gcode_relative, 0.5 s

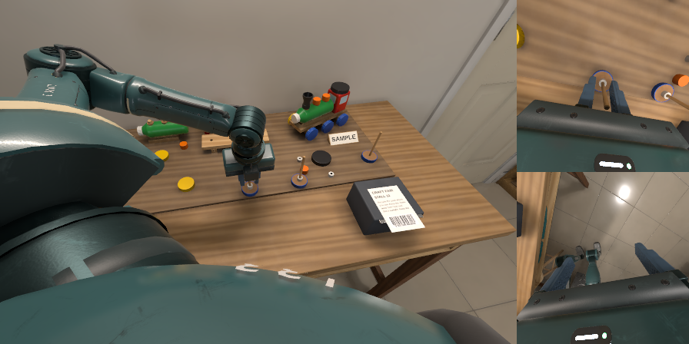R 402 -289 211, 1 -1 -100, 1 -100 1, 110. L 373 320 53, 14 15 -98, 77 -64 1, 26. Base. Head 40 49. Camera 89 50 529, 51 42 -75, 64 -77 0

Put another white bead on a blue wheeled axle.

T2 G91 G1 X0.3 Y17.0 Z80.8
